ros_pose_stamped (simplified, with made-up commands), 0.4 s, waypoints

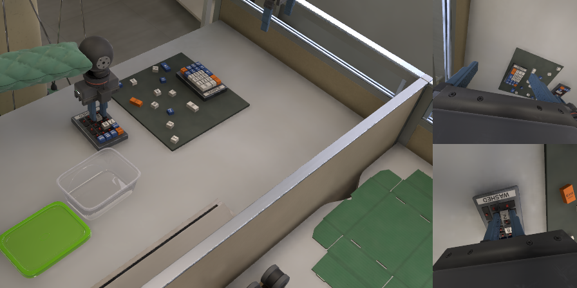R 573 -190 44, 0 0 -100, 20 98 0, 22. L 820 258 286, 0 0 -100, 0 -100 0, 110. Camera 1389 -927 1088, -35 60 -72, 78 61 13
right_pose: {position: {x: 0.5730, y: -0.1898, z: 0.0436}, orientation: {x: -0.100, y: -0.995, z: 0.000, w: 0.002}}
right_gripper: {position: 0.0217}
left_pose: {position: {x: 0.8204, y: 0.2578, z: 0.2860}, orientation: {x: -1.000, y: 0.000, z: 0.001, w: 0.001}}
left_gripper: {position: 0.1100}

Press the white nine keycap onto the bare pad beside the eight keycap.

right_pose: {position: {x: 0.5498, y: -0.0479, z: 0.0563}, orientation: {x: -0.265, y: -0.964, z: 0.001, w: 0.002}}
right_gripper: {position: 0.0247}
left_pose: {position: {x: 0.8210, y: 0.2585, z: 0.2853}, orientation: {x: -1.000, y: 0.000, z: 0.001, w: 0.001}}
